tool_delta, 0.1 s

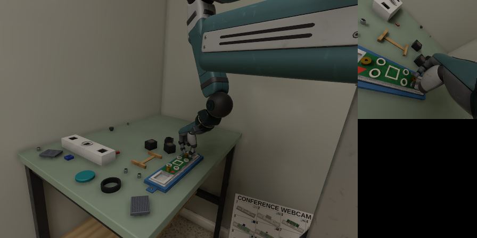R 54 295 611, 5 100 6, -61 -2 79, 4, tips 13 33 124, 16 61 123, 7 44 65. Base. Camera 1133, 2 26 96, 100 -8 0

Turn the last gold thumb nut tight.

R503499500489466454498t501502500i501499501m500500500 B500500500
